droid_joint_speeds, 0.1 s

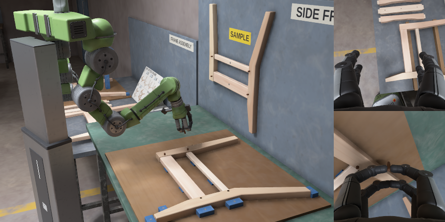R joints 15 -28 52 96 138 124 89, 463 -293 933, 35 -8 -94, 79 57 25, 2, tips 18 -10 131, 18 9 130, -18 5 129, -18 -5 129. L joints 63 26 -1 107 133 131 -138, 329 689 1003, 22 43 -88, 89 -46 0, 126, tips 18 74 147, 18 -74 147, -18 -74 147, -18 74 147. Torso joints 745. Base. Camera -664 -1455 1646, 61 71 -36, 75 -66 -3

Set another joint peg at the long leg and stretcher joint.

[0.59, 0.08, 0.04, -0.12, -0.05, 0.06, -0.37, 1.00, 0.000, 0.000, 0.000, 0.000, 0.000, 0.000, 0.000, 0.000, 0.000, 0.000, 0.000, 0.000, 0.00, 0.00, 0.00, 0.00, 0.00, 0.00, 0.00, 0.00, 0.000, 0.000, 0.000, 0.000, 0.000, 0.000, 0.000, 0.000, 0.000, 0.000, 0.000, 0.000, 0.000, 0.000, 0.000, 0.00]
